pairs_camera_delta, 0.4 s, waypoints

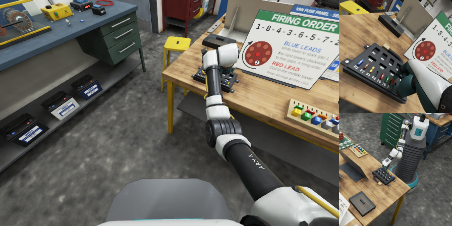R 278 -198 728, 2 56 83, 54 -70 46, 6, tips 15 32 124, 16 61 125, 6 45 63, -11 43 56, -22 42 51. Base. Camera 530, 0 -59 -81

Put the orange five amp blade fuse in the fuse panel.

position x=+0 y=+2 z=+3 rotation rx=+0.1 ry=-0.4 rz=+0.2 grip=-6 thumb thumb_x=+2 thumb_y=+16 thumb_z=-6 index index_x=+3 index_y=-17 index_z=-6 middle middle_x=+0 middle_y=+0 middle_z=+0 ring ring_x=+0 ring_y=+0 ring_z=+0 little little_x=+0 little_y=+0 little_z=+0 | base forward=+0 left=+0 turn_left=+0.0
